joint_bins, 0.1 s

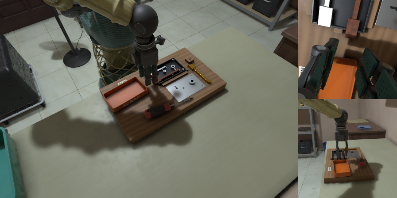R joints 141 19 44 105 -45 -63 -40, 686 -30 106, 1 0 -100, 100 8 1, 38. Torso joints 412. Base. Camera 1142 -181 640, -54 17 -82, 38 92 -6

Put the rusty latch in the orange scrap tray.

127 128 129 127 128 127 124 87 128 128 128 128
